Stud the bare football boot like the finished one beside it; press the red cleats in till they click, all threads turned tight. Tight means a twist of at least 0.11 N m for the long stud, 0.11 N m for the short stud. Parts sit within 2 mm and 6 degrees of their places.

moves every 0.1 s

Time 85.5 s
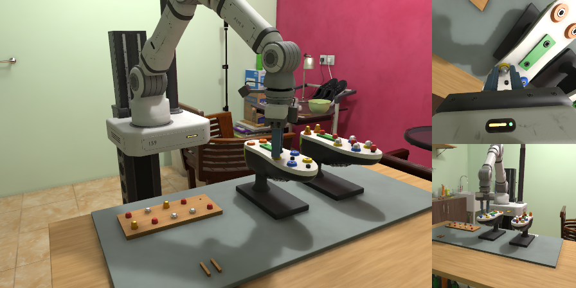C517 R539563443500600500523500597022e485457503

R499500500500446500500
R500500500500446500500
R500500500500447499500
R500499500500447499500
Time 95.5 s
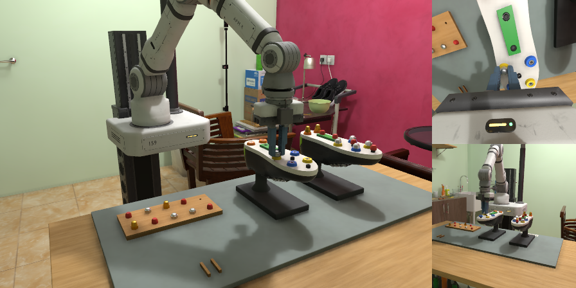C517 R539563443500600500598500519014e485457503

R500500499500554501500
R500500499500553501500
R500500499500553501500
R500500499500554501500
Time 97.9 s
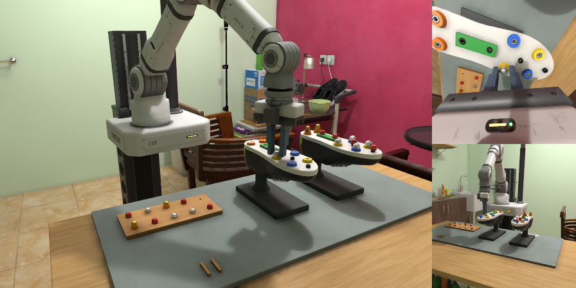C517 R539563443500600500584500446021e486457503

R500500501500447499500
R500499500500446500500
R500499500500446500500
R500500500500447499500
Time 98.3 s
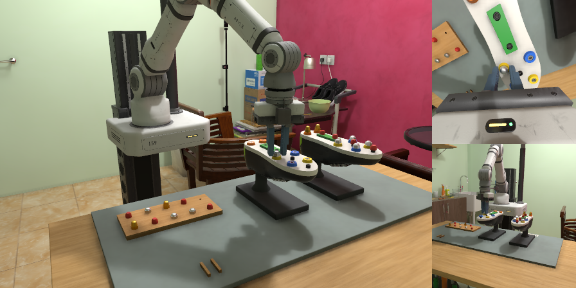C517 R539563443500600500597500523021e486457503

R500500500500447499500
R499500500500446500500
R500500500500446500500
R500500501500447500500
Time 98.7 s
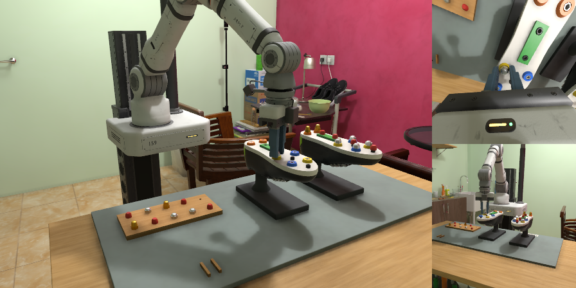C517 R539563443500600500551500586021e486457503

R500499501500447499500
R500499500500447499500
R500500500500446500500
R500500500500446500500
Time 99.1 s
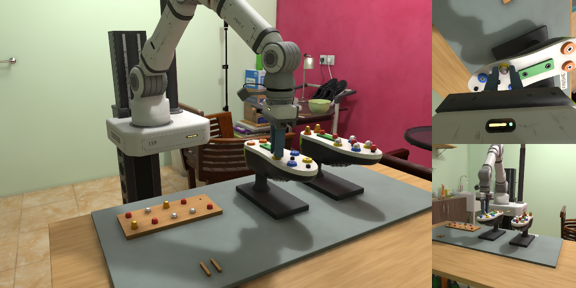C517 R539563443500600500473500596021e486457503

R500500500500447499500
R499499500500447499500
R499499500500446499500
R500500500500446499500
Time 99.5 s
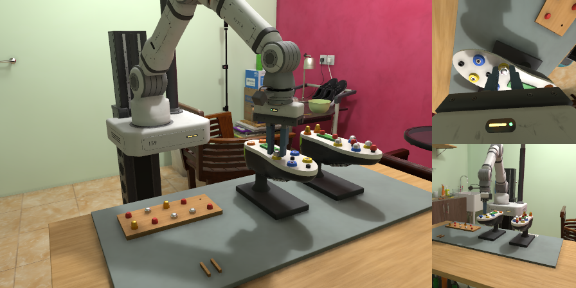C517 R539563443500600500412500547021e485457503

R500500500500451500500
R500500500500469500500
hold
hold
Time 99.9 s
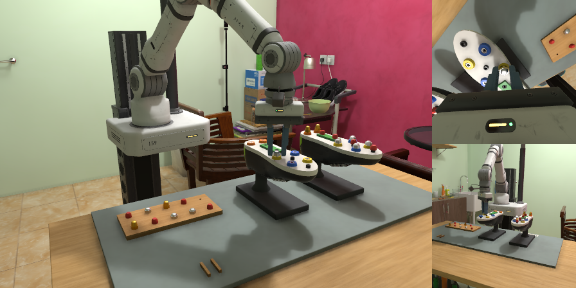C517 R539563443500600500401500511021e486457502

R500500500500500500478
hold
hold
hold
hold
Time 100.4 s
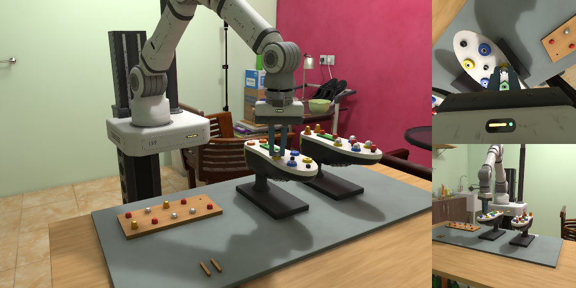C517 R539563443500600501401500511015e486457502

hold
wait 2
R500499500500522500500
R500499500499543500500
R500499500499551501500
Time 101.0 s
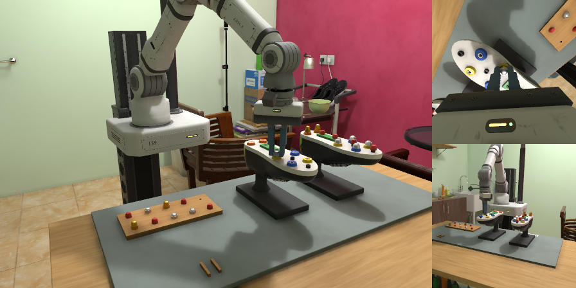C517 R539563443500600500409500541014e485457503

R500499500500551501500
R500499500500551500500
R500499500500551500500
R500499500500552501500
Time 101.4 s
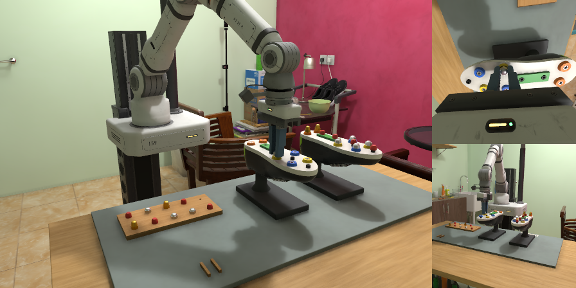C517 R539563443500600500463500593014e485457503

R500499500500552501500
R500499500500551500500
R500499500500551500500
R500499499500551501500
